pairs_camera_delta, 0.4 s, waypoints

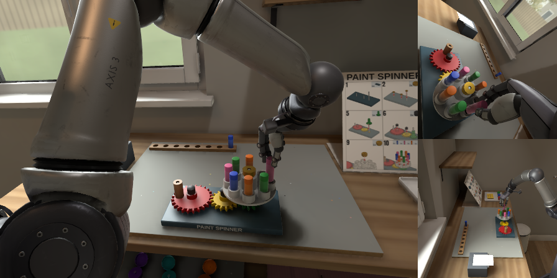R 132 44 539, 6 91 41, -35 -37 86, 11, tips 12 26 105, 20 50 106, 5 51 105, -8 35 50. Base. Camera 435, -6 -90 -43

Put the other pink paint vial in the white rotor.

position x=+1 y=+13 z=+5 grip=-11 thumb thumb_x=+1 thumb_y=+8 thumb_z=-2 index index_x=-1 index_y=-5 index_z=-1 middle middle_x=+0 middle_y=-3 middle_z=-1 ring ring_x=+0 ring_y=+0 ring_z=+0
